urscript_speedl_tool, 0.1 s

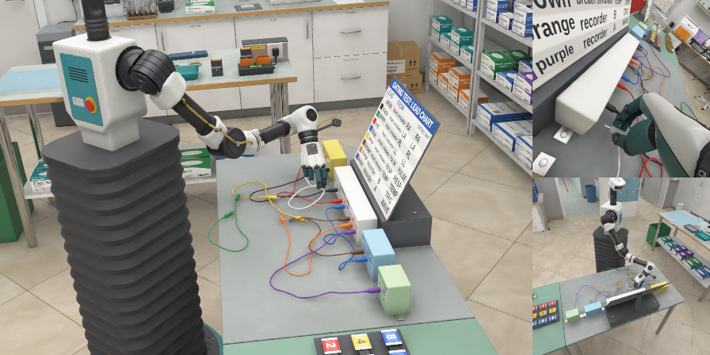R 125 926 1821, 8 100 1, 8 0 -100, 7, tips 15 36 124, 23 57 126, 6 58 125, -10 43 56, -22 42 51. Base. Camera 969, -3 44 90, 100 6 0

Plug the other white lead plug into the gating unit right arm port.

speedl(in_tool([0.028, 0.004, 0.006, -0.02, 0.05, 0.18]), a=5)
rq_move(255)
set_thumb([0.000, 0.000, 0.000])
set_index([0.000, 0.000, 0.000])
set_middle([0.000, 0.000, 0.000])
set_ring([0.000, 0.000, 0.000])
set_little([0.000, 0.000, 0.000])
set_base([0.000, 0.000, 0.00])
